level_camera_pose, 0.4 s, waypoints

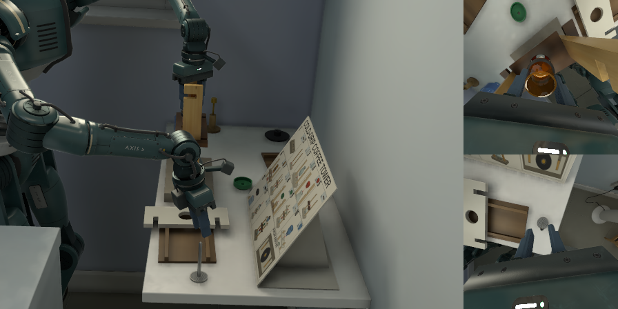R -19 752 1225, 22 97 12, 49 0 -87, 30. L -72 636 1693, 0 100 -1, -70 0 -71, 51. Base. Camera 890, 3 42 91, 100 -6 0
R495688556522597512549500413030 L482659673500600499430500429051 B500500500

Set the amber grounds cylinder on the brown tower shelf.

L482663673499600500430500429047
